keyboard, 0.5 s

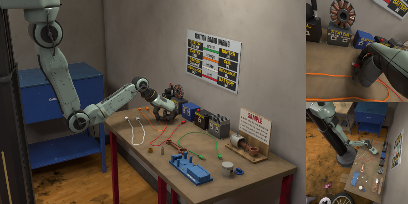R 64 737 1719, 2 98 20, 100 -2 1, 3, tips 21 41 128, 26 73 131, 8 53 79, -13 50 71. Base. Camera 734, 0 35 94, 100 0 0

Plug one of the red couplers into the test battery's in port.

> k1 thumb 2 2 1 index -2 -3 0 middle 0 0 10 ring 0 -1 9
